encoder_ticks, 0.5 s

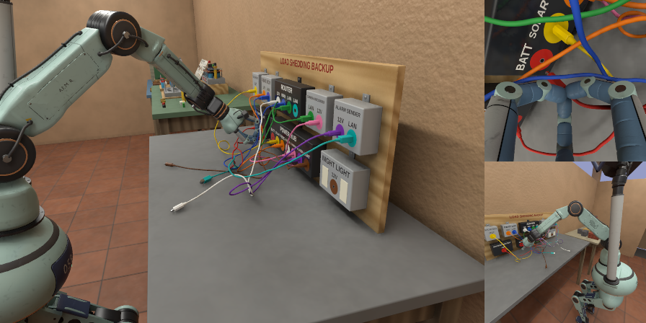R joints -35 38 84 97 -30 102, 632 322 72, 74 -1 -67, -67 1 -74, 1, tips 0 -7 130, 9 3 133, -9 4 133. Torso joints 171. Base. Camera 315 -786 424, 22 91 -35, 97 -25 -4
1654,2482,3009,3155,1708,3207,1,0,-7,130,9,3,133,-9,4,133,171,0,0,2048

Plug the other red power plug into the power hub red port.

1665,2494,2986,3168,1715,3185,0,0,-3,128,-2,-1,125,2,-1,125,171,0,0,2048
